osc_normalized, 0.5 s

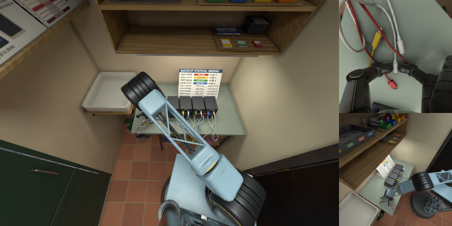R 513 577 5, 3 3 -100, 69 72 4, 10, tips 0 -18 158, 30 125 157, 0 15 160, -30 120 161. Base. Camera 8 224 999, 53 16 -83, 28 -96 0

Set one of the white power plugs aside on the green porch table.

[0.000, 0.000, 0.000, 0.000, 0.000, 0.000, 1.00, 0.000, 0.062, -0.035, 0.000, -0.027, 0.021, 0.000, -0.103, -0.058, 0.000, -0.030, 0.022, 0.000, 0.000, 0.000]
